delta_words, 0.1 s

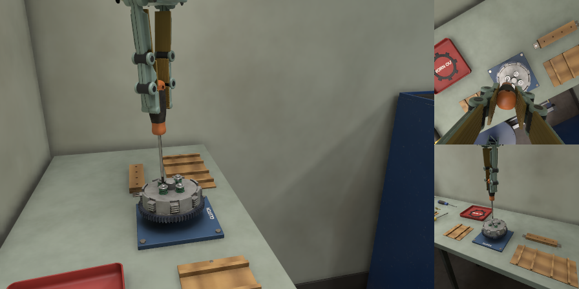R -111 120 624, 0 100 0, 38 0 92, 31. Base. Camera 395, 0 32 95, 100 0 0

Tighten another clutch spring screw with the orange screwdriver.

R right 1 ccw 20 close 9 B500500500
